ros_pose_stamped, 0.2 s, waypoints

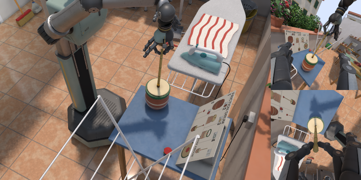R 588 0 452, -1 -1 -100, -80 -59 1, 7, tips 0 -14 144, 23 86 142, 0 11 146, -23 85 142. L 467 259 413, 63 -77 -7, -70 -60 39, 126, tips 0 76 145, 23 -74 147, 0 -74 147, -23 -74 147. Base. Camera 1017 -853 1364, -35 50 -79, 83 56 -1
right_pose: {position: {x: 0.5875, y: 0.0002, z: 0.4522}, orientation: {x: 0.893, y: -0.451, z: -0.003, w: 0.006}}
right_gripper: {position: 0.0069}
right_thumb: {thumb_x: 0.0000, thumb_y: -0.0137, thumb_z: 0.1440}
right_index: {index_x: 0.0230, index_y: 0.0858, index_z: 0.1416}
right_middle: {middle_x: 0.0000, middle_y: 0.0109, middle_z: 0.1457}
right_ring: {ring_x: -0.0230, ring_y: 0.0846, ring_z: 0.1422}
left_pose: {position: {x: 0.4665, y: 0.2589, z: 0.4133}, orientation: {x: 0.710, y: -0.177, z: 0.546, w: 0.409}}
left_gripper: {position: 0.1261}
left_thumb: {thumb_x: 0.0000, thumb_y: 0.0757, thumb_z: 0.1449}
left_index: {index_x: 0.0230, index_y: -0.0741, index_z: 0.1465}
left_middle: {middle_x: 0.0000, middle_y: -0.0741, middle_z: 0.1465}
left_ring: {ring_x: -0.0230, ring_y: -0.0741, ring_z: 0.1465}
base: {forward: 0.0000, left: 0.0000, turn_left: 0.000}

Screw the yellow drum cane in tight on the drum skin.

right_pose: {position: {x: 0.5877, y: -0.0002, z: 0.4506}, orientation: {x: 0.760, y: -0.650, z: 0.000, w: 0.009}}
right_gripper: {position: 0.0000}
right_thumb: {thumb_x: 0.0000, thumb_y: 0.0053, thumb_z: 0.1344}
right_index: {index_x: 0.0230, index_y: 0.0813, index_z: 0.1442}
right_middle: {middle_x: 0.0000, middle_y: -0.0182, middle_z: 0.1297}
right_ring: {ring_x: -0.0230, ring_y: 0.0818, ring_z: 0.1436}
left_pose: {position: {x: 0.4667, y: 0.2587, z: 0.4135}, orientation: {x: 0.710, y: -0.177, z: 0.546, w: 0.409}}
base: {forward: -0.0001, left: -0.0001, turn_left: 0.001}
